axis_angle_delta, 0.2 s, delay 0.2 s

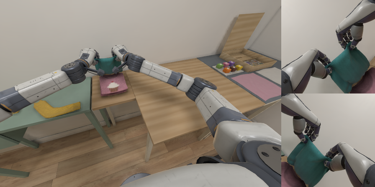R 752 -62 197, 74 17 -65, 59 31 75, 3, tips 17 39 124, 22 58 126, 4 56 126, -12 50 122, -28 52 109. L 752 52 198, 74 -16 -65, -59 32 -74, 5, tips 16 -39 124, 21 -59 125, 4 -58 125, -13 -53 122, -28 -54 109. Base. Head -18 46. Camera 127 -25 494, 66 -22 -72, -31 -95 0

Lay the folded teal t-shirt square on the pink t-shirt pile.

right position: -1.0 0.0 -0.4; rotation: -0.92 0.40 -0.05 0.1; gripper: 0.0; thumb: -0.1 0.9 -0.3; index: -0.1 -0.7 -0.3; middle: 0.1 -0.4 -0.2; ring: 0.0 0.0 0.0
left position: -1.0 0.0 -0.5; rotation: -0.06 0.57 -0.82 0.1; gripper: 0.0; thumb: -0.1 -0.5 -0.1; index: 0.0 0.5 -0.2; middle: 0.0 0.3 -0.1; ring: 0.0 0.1 0.0; little: 0.0 0.0 0.0
base: 0.0 0.0 0.0
head: 0.2 0.0
